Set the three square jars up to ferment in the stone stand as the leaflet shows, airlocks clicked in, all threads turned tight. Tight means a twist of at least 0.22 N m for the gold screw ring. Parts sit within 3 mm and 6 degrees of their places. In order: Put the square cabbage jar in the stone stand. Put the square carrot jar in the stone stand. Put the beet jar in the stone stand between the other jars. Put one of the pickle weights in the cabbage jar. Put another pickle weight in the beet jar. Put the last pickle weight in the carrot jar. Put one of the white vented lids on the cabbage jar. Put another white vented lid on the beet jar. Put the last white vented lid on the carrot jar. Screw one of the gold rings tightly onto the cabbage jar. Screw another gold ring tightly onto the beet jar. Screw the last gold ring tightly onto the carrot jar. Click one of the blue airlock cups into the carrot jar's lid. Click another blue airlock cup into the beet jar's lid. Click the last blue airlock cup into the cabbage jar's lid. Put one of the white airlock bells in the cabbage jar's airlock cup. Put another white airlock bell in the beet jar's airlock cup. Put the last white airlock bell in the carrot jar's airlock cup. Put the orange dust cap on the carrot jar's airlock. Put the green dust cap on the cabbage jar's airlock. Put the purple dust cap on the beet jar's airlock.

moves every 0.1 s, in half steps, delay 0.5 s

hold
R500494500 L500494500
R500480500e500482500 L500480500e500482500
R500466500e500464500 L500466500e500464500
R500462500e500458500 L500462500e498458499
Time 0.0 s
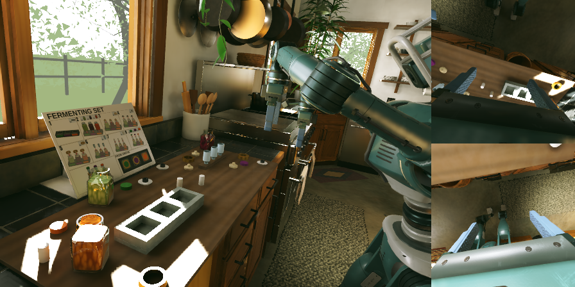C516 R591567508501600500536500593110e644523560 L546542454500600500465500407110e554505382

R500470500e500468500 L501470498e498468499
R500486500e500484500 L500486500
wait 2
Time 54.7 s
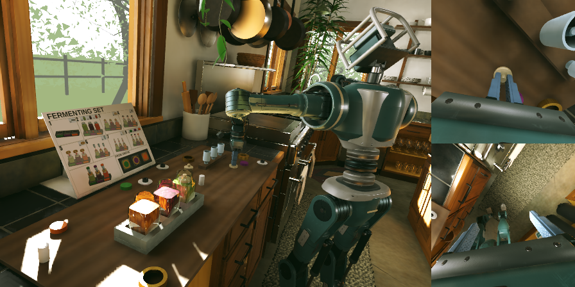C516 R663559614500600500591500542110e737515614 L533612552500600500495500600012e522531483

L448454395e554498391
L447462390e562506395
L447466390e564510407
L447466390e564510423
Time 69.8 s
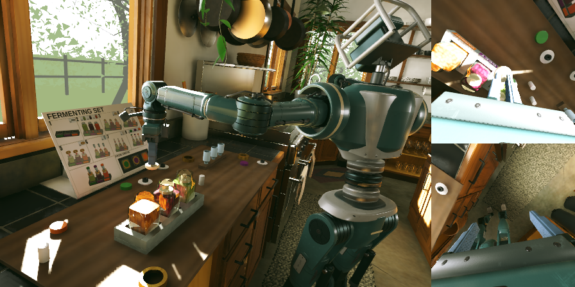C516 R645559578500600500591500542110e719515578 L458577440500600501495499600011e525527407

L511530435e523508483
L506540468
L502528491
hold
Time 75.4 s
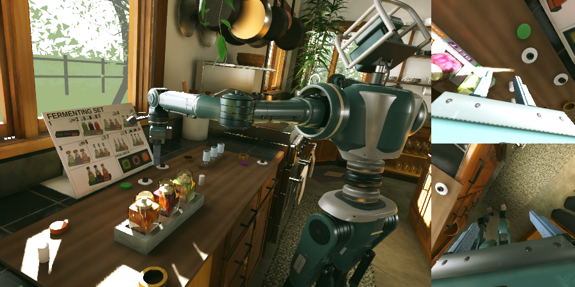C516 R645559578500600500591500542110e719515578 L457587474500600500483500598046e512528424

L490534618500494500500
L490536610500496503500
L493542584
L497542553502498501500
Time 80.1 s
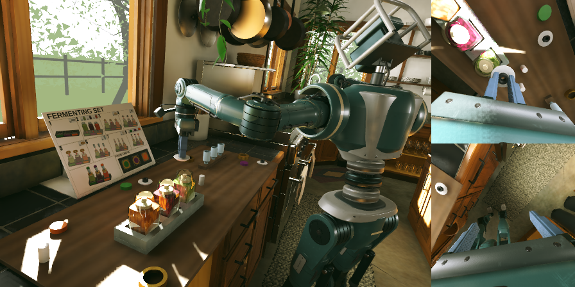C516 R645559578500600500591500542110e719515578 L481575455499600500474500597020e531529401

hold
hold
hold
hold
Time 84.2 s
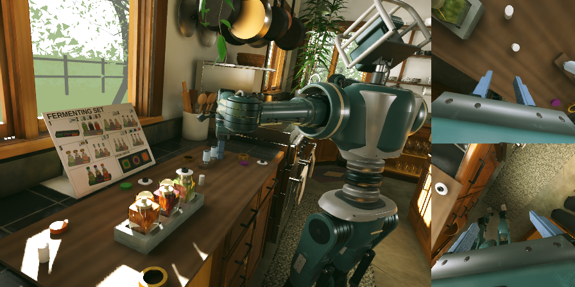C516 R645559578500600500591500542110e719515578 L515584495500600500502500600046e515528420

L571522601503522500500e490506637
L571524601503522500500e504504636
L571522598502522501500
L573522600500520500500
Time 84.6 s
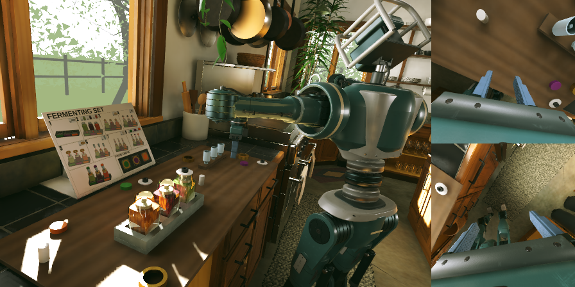C516 R645559578500600500591500542110e719515578 L531589516500600499519500598046e504528447

L571522601501518498500
L571524601503518500500
L570524597503518500500
L565526593503516500500
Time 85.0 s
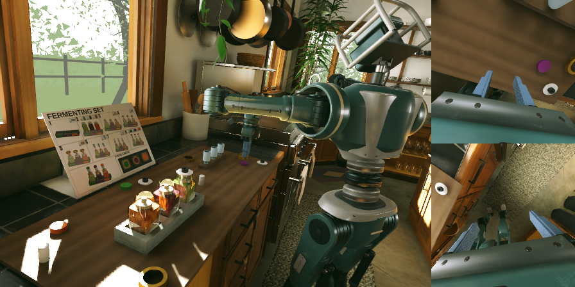C516 R645559578500600500591500542110e719516578 L546594538500600500536500593046e505530477

L556528582502514501500e563510580
L541530559
L525526538501504498500
L508516518501502498500
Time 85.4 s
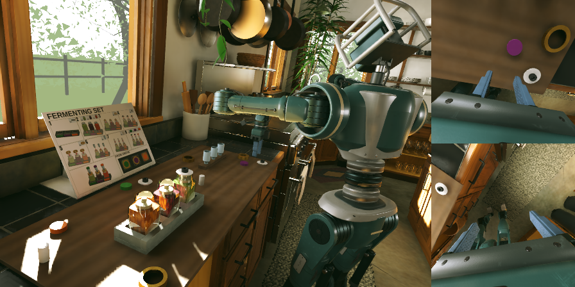C516 R645559578500600500591500542110e719516578 L562600560500600500548500588046e515534503

hold
L497500500
hold
hold
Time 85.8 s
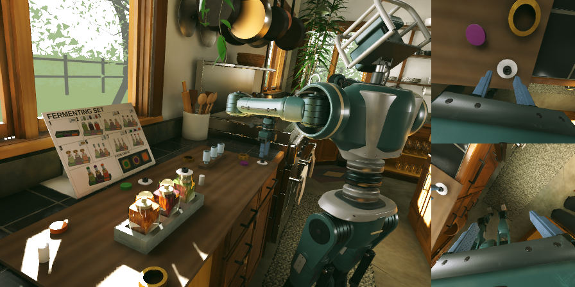C516 R645559578500600500591500542110e719516578 L572606573500600500554500584046e526537516

hold
hold
L496516502
L492530503
L495532503499500502500
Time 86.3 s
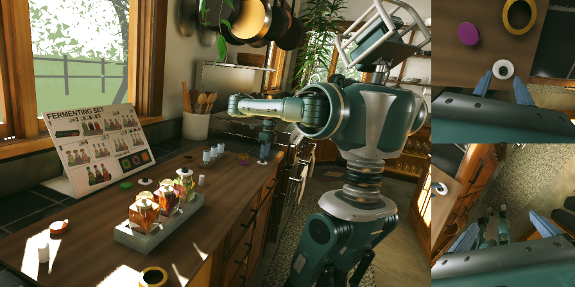C516 R645559578500600500591500542110e719516578 L572606574500600500554500584046e527538516

L499524502502500501465
L500514500
L501506498500500500500
L500500500
L500500500
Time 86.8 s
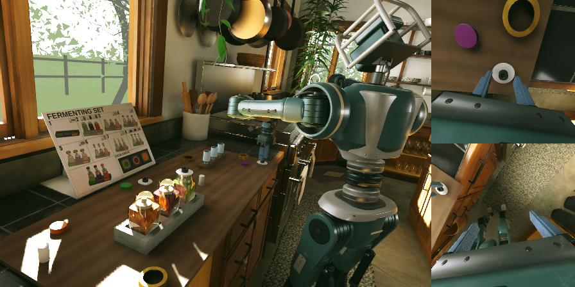C516 R645559578500600500591500542110e719516578 L571611574500600500554500584046e527540516

hold
L498496496
L489476482
L476456466
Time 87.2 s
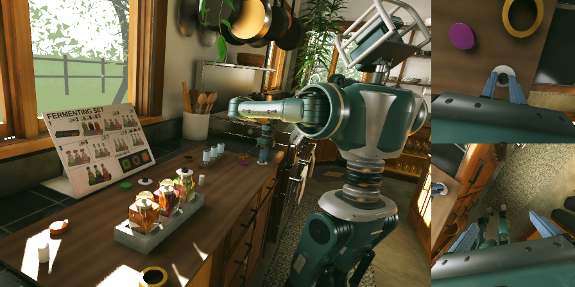C516 R645559578500600500591500542110e719516578 L571613574500600500554500584019e527541516

L456450438
L440456414
L432464401
L432470399
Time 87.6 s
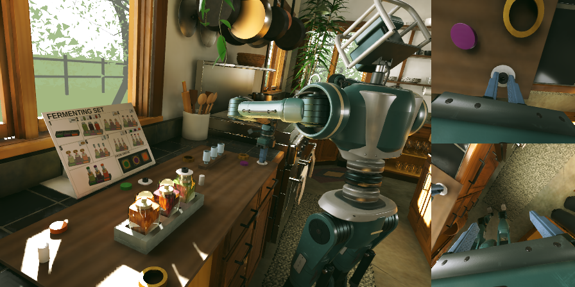C516 R645559578500600500591500542110e719516578 L570611573500600500554500584019e526540515

L430472397
L430472397
L432472399
L429472399
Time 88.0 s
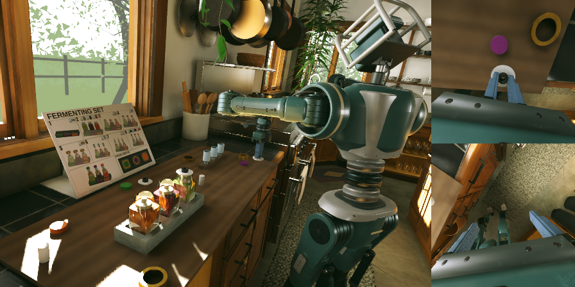C516 R645559578500600500591500543110e719516578 L558601556500600501554499584019e513534498

L429472399
L430472397
L432472399
L429472399
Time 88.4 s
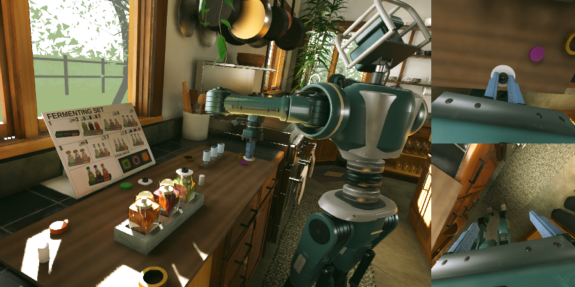C516 R645559578500600499591500542110e719516578 L544595534500600501554499584019e504531472

L430472400
L430472400e558502384
Re499504502 L432472399e565510397
L430470397e568514408
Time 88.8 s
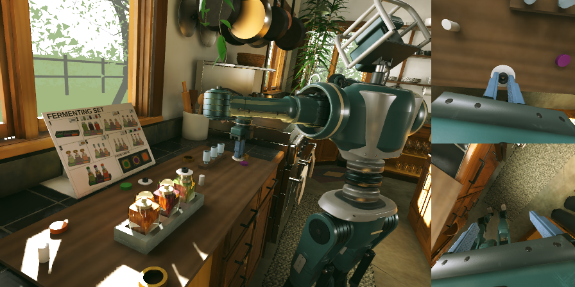C516 R645559578500600499591500542110e719516578 L529589512500600501554499584019e506528441

L430472400
L430474400
L430472400
L430472400e547504461
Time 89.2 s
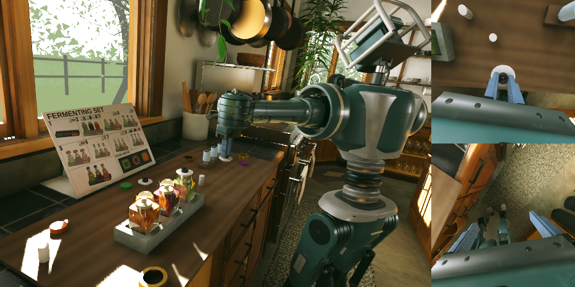C516 R645559578500600499591500542110e719516578 L514583490500600501554499584019e518528415

Re501496498 L430472400e536504473
L430474400e530484478
L429476399e523476483
L430482400
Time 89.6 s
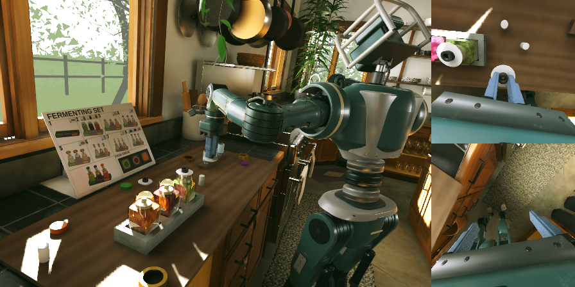C516 R645559578500600500591500542110e719516578 L499576468500600501554499584019e532529401

L435504407
L443528419
L462546449
L481548476e497512500
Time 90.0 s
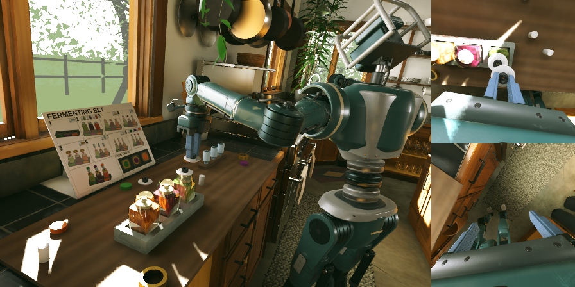C516 R645559578500600500591500542110e719515578 L485571446500600501554499584019e539527396

L492532493
hold
hold
hold
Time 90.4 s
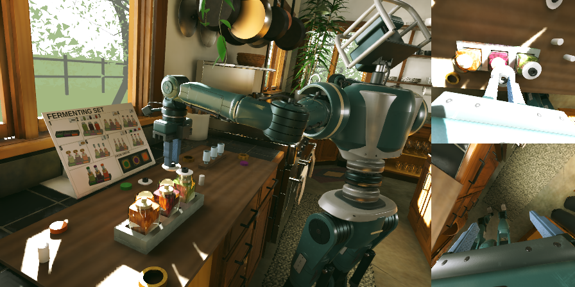C516 R645559577500600500591500543110e719515578 L473575429500600501554499584019e540526395

hold
hold
hold
L502502501
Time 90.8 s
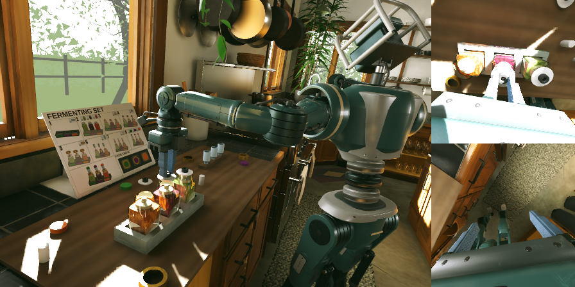C516 R645559578500600500591500542110e719516578 L473579428500600500554500584019e540528395

L502506501498502499500
L502508501
L500510500
L500512500
L500512500
L500512500
L500510500
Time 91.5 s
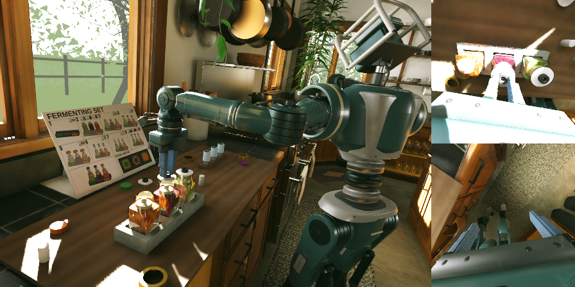C516 R645559578500600500591500542110e719516578 L473580428500600500555500583019e539528395

L500510500
L500512500
L500500500
hold
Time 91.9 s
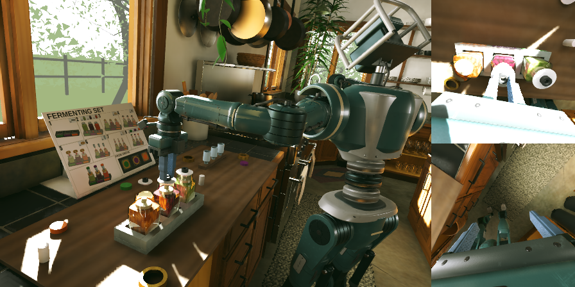C516 R645559578500600500591500543110e719516578 L473583428500600500555500583019e539528395

hold
hold
hold
hold
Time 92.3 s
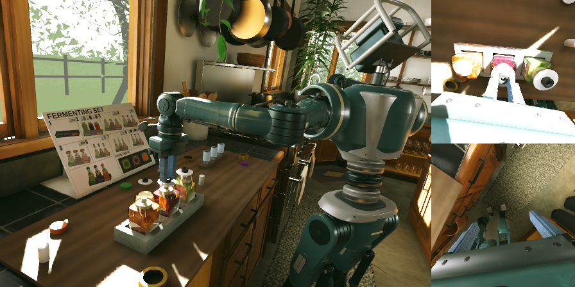C516 R645559578500600500591500542110e719516578 L473583428500600500555500583019e539528395

L500500500500500500515
hold
hold
hold
L499498502
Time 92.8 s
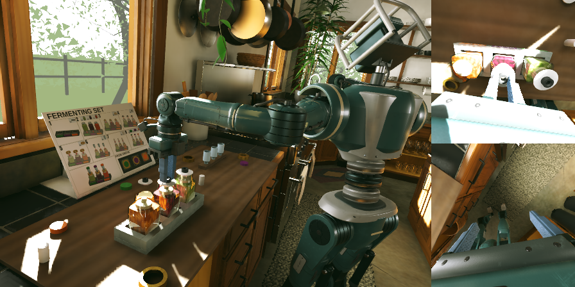C516 R645559578500600500591500542110e719516578 L473583428500600500555500583019e539528395

L495476509
L488454524
L472470557
L455504588500498500500e438502547
L448532603e429506560
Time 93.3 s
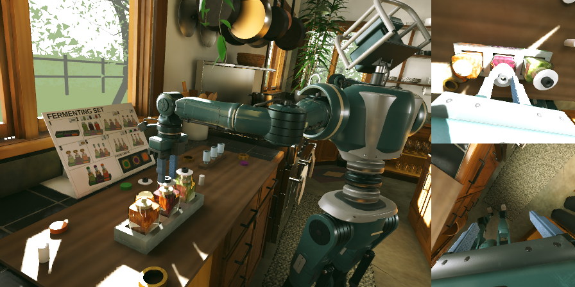C516 R645559578500600500591500542110e719516578 L473583428500600500555500583034e539528395

L449544602499500502512e430508566
L451548600
L451550600
L451554600
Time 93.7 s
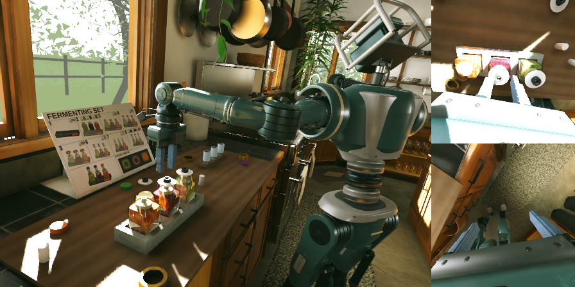C516 R645559577500600500591500542110e719516578 L469578437500600500555500584034e531527402

L450554597502498501500
L453556591
L459558581
L469554558
